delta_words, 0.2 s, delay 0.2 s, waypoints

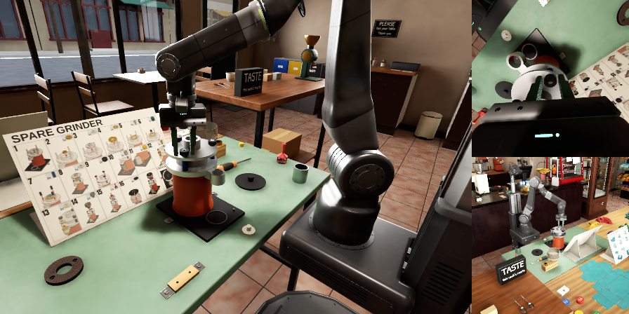R -123 285 624, 0 100 0, -96 0 -27, 32. Base. Camera 515, 2 43 90, 100 -5 0

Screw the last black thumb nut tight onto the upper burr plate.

R right 0 tipaway 0 close 32 B500500500
